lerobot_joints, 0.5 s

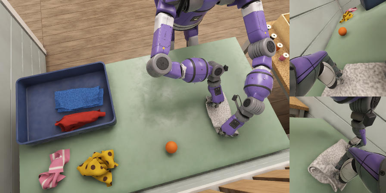R joints 105 29 -105 112 32 -74 93, 491 -16 21, 1 0 -100, 100 10 1, 5, tips 16 38 123, 19 57 125, 4 58 125, -13 54 122. L joints 95 7 -70 46 79 -51 -29, 652 -36 21, 1 0 -100, -53 85 0, 1, tips 16 -31 124, 21 -47 125, 7 -46 125, -12 -47 122. Torso joints 406. Base. Camera 759 -491 1040, -36 10 -93, 25 97 1
{"right_j1.pos": 105.2, "right_j2.pos": 28.5, "right_j3.pos": -104.7, "right_j4.pos": 112.2, "right_j5.pos": 32.2, "right_j6.pos": -73.5, "right_j7.pos": 92.7, "right_grip.pos": 5, "right_thumb_x.pos": 16.3, "right_thumb_y.pos": 37.9, "right_thumb_z.pos": 123.2, "right_index_x.pos": 19.2, "right_index_y.pos": 57.3, "right_index_z.pos": 125.2, "right_middle_x.pos": 4.1, "right_middle_y.pos": 57.8, "right_middle_z.pos": 124.9, "right_ring_x.pos": -12.6, "right_ring_y.pos": 53.6, "right_ring_z.pos": 122.2, "left_j1.pos": 95.0, "left_j2.pos": 7.3, "left_j3.pos": -70.2, "left_j4.pos": 45.5, "left_j5.pos": 79.3, "left_j6.pos": -51.4, "left_j7.pos": -29.4, "left_grip.pos": 1, "left_thumb_x.pos": 15.9, "left_thumb_y.pos": -30.8, "left_thumb_z.pos": 124.2, "left_index_x.pos": 21.2, "left_index_y.pos": -46.9, "left_index_z.pos": 124.5, "left_middle_x.pos": 6.9, "left_middle_y.pos": -46.3, "left_middle_z.pos": 124.9, "left_ring_x.pos": -12.2, "left_ring_y.pos": -47.2, "left_ring_z.pos": 122.0, "t1.pos": 405.7, "forward.pos": 0.0, "left.pos": 0.0, "turn_left.pos": 0.0}

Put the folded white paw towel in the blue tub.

{"right_j1.pos": 106.8, "right_j2.pos": 28.5, "right_j3.pos": -105.1, "right_j4.pos": 113.0, "right_j5.pos": 33.8, "right_j6.pos": -73.8, "right_j7.pos": 93.1, "right_grip.pos": 0, "right_thumb_x.pos": 18.2, "right_thumb_y.pos": 64.8, "right_thumb_z.pos": 111.2, "right_index_x.pos": 19.6, "right_index_y.pos": 39.3, "right_index_z.pos": 118.2, "right_middle_x.pos": 4.1, "right_middle_y.pos": 48.5, "right_middle_z.pos": 120.9, "right_ring_x.pos": -12.8, "right_ring_y.pos": 51.1, "right_ring_z.pos": 121.8, "left_j1.pos": 95.7, "left_j2.pos": 8.4, "left_j3.pos": -70.9, "left_j4.pos": 47.6, "left_j5.pos": 79.5, "left_j6.pos": -52.1, "left_j7.pos": -27.8, "left_grip.pos": 0, "left_thumb_x.pos": 18.4, "left_thumb_y.pos": -61.7, "left_thumb_z.pos": 112.1, "left_index_x.pos": 18.9, "left_index_y.pos": -30.3, "left_index_z.pos": 116.6, "left_middle_x.pos": 4.9, "left_middle_y.pos": -38.1, "left_middle_z.pos": 120.2, "left_ring_x.pos": -12.2, "left_ring_y.pos": -47.3, "left_ring_z.pos": 121.9, "t1.pos": 405.6, "forward.pos": 0.0, "left.pos": 0.1, "turn_left.pos": 0.0}
